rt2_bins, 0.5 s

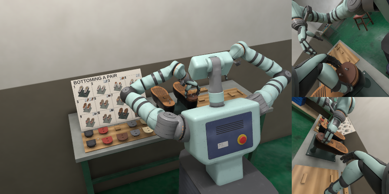R 437 -225 227, 0 0 -100, 57 82 0, 81, tips 12 -10 103, 18 88 104, 3 89 105. L 404 -42 166, 0 0 -100, -2 100 0, 56, tips 13 -4 104, 17 -72 105, 3 -73 105. Base. Camera -710 601 913, 82 -27 -51, -33 -94 -4

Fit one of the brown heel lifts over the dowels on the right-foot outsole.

0 128 128 128 128 128 128 0 128 128 128 128 128 128 128 128 128 128 129 126 128 128 128 121 127 139 128 128 121 129 128 124 128 128 128 128
